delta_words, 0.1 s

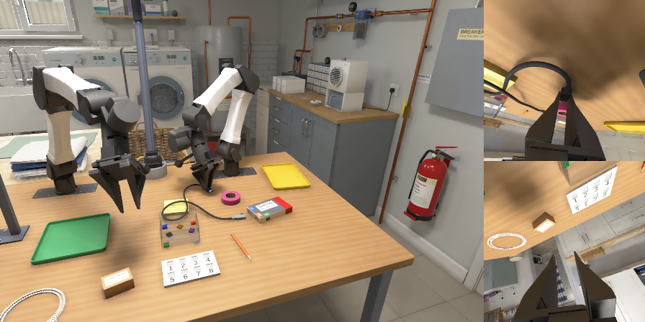R -250 364 560, 24 70 -68, 97 -19 14, 34. L -120 502 899, 36 86 -37, 67 4 74, 15. Camera 523, 0 41 91, 100 -1 0

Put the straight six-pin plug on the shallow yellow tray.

R right 0 close 1 L up 40 near 6 tipnear 4 cw 1 tipleft 4 close 10
